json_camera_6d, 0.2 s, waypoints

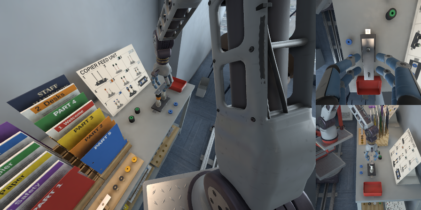R 22 -109 682, 0 68 74, -86 -38 34, 36, tips 18 -26 147, 18 26 146, -18 27 146, -18 -26 146. Head -9 47. Camera 574, 0 -68 -73
{"arm": {"position": [0.022, -0.109, 0.682], "rotation": [-0.510, 0.633, -0.582, -0.860, -0.376, 0.344], "gripper": 0.036, "thumb": [0.018, -0.026, 0.147], "index": [0.018, 0.026, 0.146], "middle": [-0.018, 0.027, 0.146], "ring": [-0.018, -0.026, 0.146]}, "head": [-0.162, 0.825]}

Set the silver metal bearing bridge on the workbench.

{"arm": {"position": [0.022, -0.104, 0.688], "rotation": [-0.510, 0.633, -0.582, -0.860, -0.380, 0.341], "gripper": 0.028, "thumb": [0.018, -0.021, 0.147], "index": [0.018, 0.021, 0.146], "middle": [-0.018, 0.022, 0.146], "ring": [-0.018, -0.021, 0.146]}, "head": [-0.164, 0.824]}
